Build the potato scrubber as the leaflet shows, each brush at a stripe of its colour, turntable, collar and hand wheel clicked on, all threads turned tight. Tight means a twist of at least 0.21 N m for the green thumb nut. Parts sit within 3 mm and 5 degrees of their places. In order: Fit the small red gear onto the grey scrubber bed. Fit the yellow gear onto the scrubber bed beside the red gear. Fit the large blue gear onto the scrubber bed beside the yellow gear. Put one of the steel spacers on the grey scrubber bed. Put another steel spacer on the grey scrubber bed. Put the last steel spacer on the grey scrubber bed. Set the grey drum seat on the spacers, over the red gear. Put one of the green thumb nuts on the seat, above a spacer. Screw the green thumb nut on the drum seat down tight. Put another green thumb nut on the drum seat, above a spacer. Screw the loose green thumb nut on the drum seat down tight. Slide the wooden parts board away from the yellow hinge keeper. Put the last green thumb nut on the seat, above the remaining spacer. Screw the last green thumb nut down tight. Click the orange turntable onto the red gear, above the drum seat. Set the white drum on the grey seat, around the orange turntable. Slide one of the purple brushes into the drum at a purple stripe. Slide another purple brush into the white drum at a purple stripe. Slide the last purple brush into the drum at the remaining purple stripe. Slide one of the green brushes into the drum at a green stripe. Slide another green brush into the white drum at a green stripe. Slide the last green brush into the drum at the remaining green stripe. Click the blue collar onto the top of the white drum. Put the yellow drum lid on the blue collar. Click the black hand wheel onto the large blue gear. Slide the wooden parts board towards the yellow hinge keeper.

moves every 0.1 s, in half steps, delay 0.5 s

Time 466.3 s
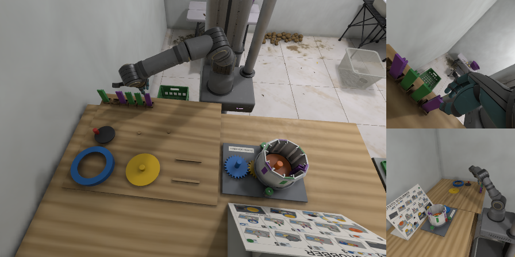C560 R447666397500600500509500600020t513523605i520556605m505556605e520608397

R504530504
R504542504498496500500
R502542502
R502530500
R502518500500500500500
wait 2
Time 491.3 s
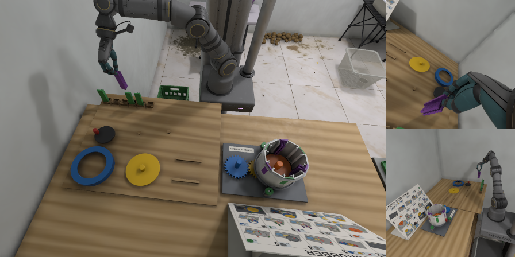C560 R428630388510599496457500410000t512531604i520544605m505544605e508602423

R629464417498534490500
R631468419498532492500
R631470419498528494500
R631474419498526494500
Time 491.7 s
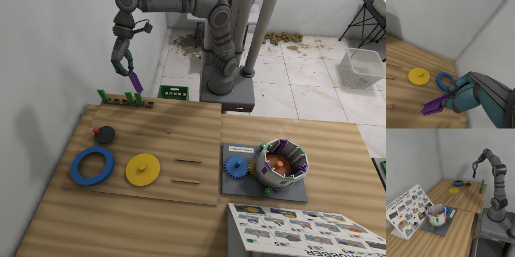C560 R447622375516598491437503422000t512531604i520544605m505544605e525595426

R633478419500522496500
R633482419500520496500
R635484419500518498500
R635486419498518500500
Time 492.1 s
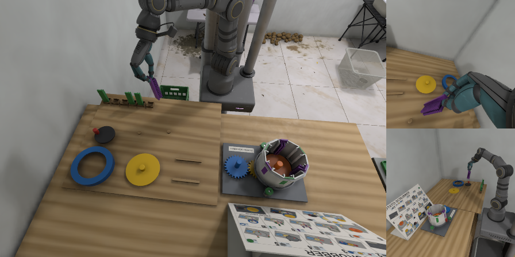C560 R467616363519597487425506435000t512531604i520544605m505544605e536593433

R635488419498516500500
R635492421500514502500
R635496421500512502500
R637502423500510502500
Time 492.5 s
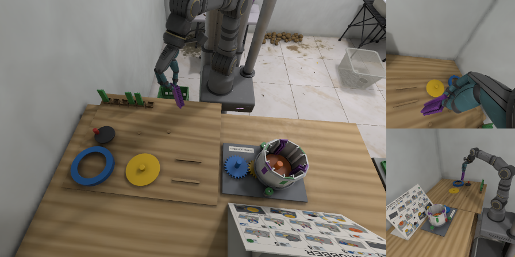C560 R487613351519597484417507445000t512531604i520544605m505544605e540593436

R637506423498508504500
R637510423498508504500
R637516425498506504500t501517493
R637524425500506504500
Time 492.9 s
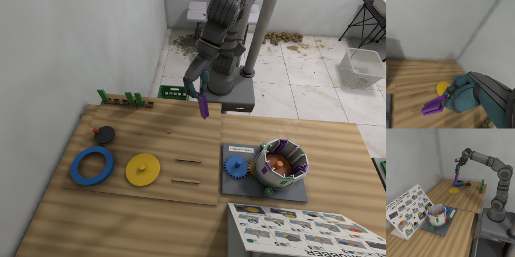C560 R508611338517597482412507452000t512531604i520544605m505544605e540593432

R637532427500504504500
R633546431500504506500
R627562437498504504500
R610582447498502504500
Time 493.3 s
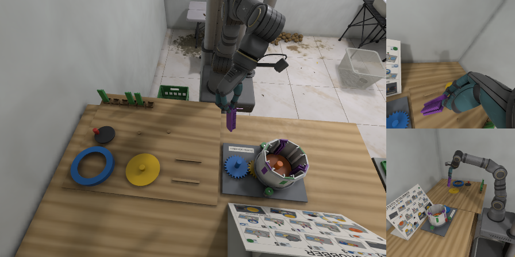C560 R531611325513597482410504457000t512531604i520544605m505544605e539595418

R590598459498502502500
R560596474
R534584486
R514556494
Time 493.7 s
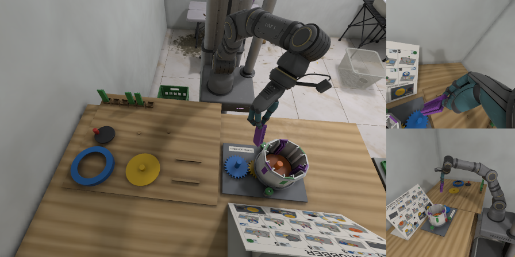C560 R549615315511598481409502459000t512532604i520544605m505544605e542600405

R502530498
R498512500500500500500
hold
hold
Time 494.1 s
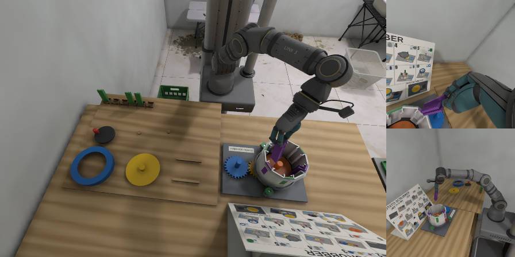C560 R565629308508598481408500460000t512532604i520544605m505544605e549605397

hold
hold
hold
R496498500
